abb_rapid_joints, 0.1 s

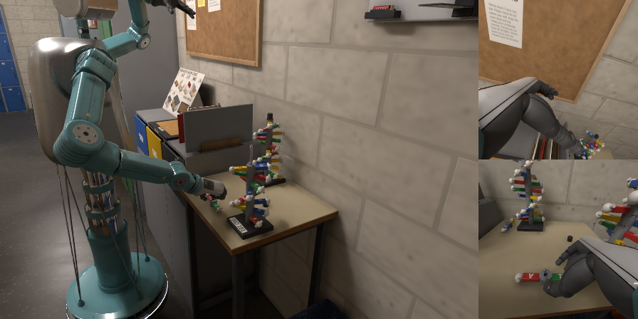R joints -37 54 7 103 67 -14 30, 342 -413 44, 24 52 -82, 91 -42 0, 27, tips 15 18 124, 15 76 125, 6 44 74. L joints 106 27 -41 114 67 -102 120, 432 51 666, 31 -78 -55, -92 -39 4, 96, tips 15 12 123, 21 -106 124, 4 -106 125. Torso joints 388. Base. Camera -50 -1303 595, 45 81 -38, 87 -49 0
T_ROB_R: MoveAbsJ [-36.7,54.4,7.3,102.8,67.4,-14.2,30.0], vmax, fine, tool0;
T_ROB_R: g_MoveTo 27.2;
T_ROB_R: Set_thumb [14.9,17.6,124.4];
T_ROB_R: Set_index [15.2,75.9,125.3];
T_ROB_R: Set_middle [5.8,43.8,73.9];
T_ROB_L: MoveAbsJ [106.1,27.5,-40.7,113.9,67.0,-102.1,119.7], vmax, fine, tool0;
T_ROB_L: g_MoveTo 96.0;
T_ROB_L: Set_thumb [15.2,12.0,123.1];
T_ROB_L: Set_index [21.2,-105.6,124.3];
T_ROB_L: Set_middle [4.1,-106.2,125.3];
Set_torso [387.8];
Set_base [0.0,0.0,0.0];

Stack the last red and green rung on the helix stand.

T_ROB_R: MoveAbsJ [-31.7,51.3,3.4,100.5,64.4,-15.4,30.0], vmax, fine, tool0;
T_ROB_R: g_MoveTo 21.9;
T_ROB_R: Set_thumb [14.9,21.6,124.4];
T_ROB_R: Set_index [15.2,70.9,125.3];
T_ROB_R: Set_middle [5.8,43.9,73.4];
